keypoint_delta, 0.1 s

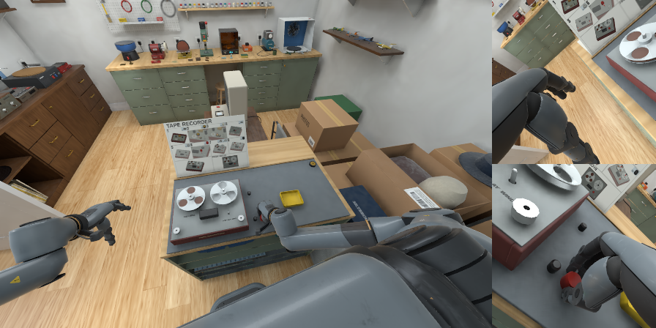R 80 728 314, 0 100 0, -29 0 96, 19, tips 17 29 124, 25 66 125, 6 63 124, -14 43 56. L -444 565 221, 0 100 0, 14 0 -99, 96, tips 17 13 122, 29 -106 123, 6 -107 125, -18 -107 121. Base. Head -19 49. Camera 754, 0 75 66, 100 0 0

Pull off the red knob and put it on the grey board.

R500500500501500496499500504t500499500i500501500m500501500r500500500 L500500500t500500500m500500500 B500500500
